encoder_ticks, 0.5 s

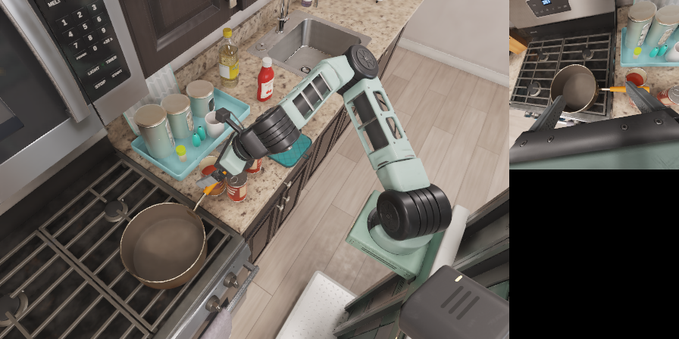R joints 42 73 113 128 79 -81 78, 674 59 1286, 60 26 -76, 29 -95 -10, 110. Torso joints 853. Camera 352 362 1907, 31 -47 -83, -82 -58 3
2522,2877,3331,3504,2952,1129,2933,110,853

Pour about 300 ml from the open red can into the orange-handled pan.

2507,2925,3186,3335,2974,1096,2862,110,853
